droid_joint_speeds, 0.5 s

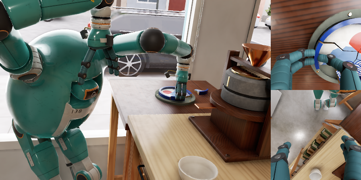R joints 151 75 -79 119 132 -98 -9, 345 -139 246, 0 0 -100, 0 100 0, 126, tips 0 -75 146, 12 74 147, -12 74 147. L joints 141 3 119 125 -99 -79 -147, 389 384 24, 4 -8 -100, -62 78 -8, 4, tips 0 12 129, 12 -9 130, -12 -9 130. Torso joints 379. Base. Camera 889 -730 513, -52 77 -36, 81 59 9

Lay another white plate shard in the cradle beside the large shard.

[0.00, 0.00, 0.00, 0.00, 0.00, 0.00, 0.00, 0.00, 0.000, 0.000, 0.000, 0.000, 0.000, 0.000, 0.000, 0.000, 0.000, -0.04, -0.16, 0.01, 0.01, -0.01, 0.08, 0.05, 1.00, 0.000, 0.000, 0.000, 0.000, 0.000, 0.000, 0.000, 0.000, 0.000, 0.000, 0.000, 0.000, 0.000]
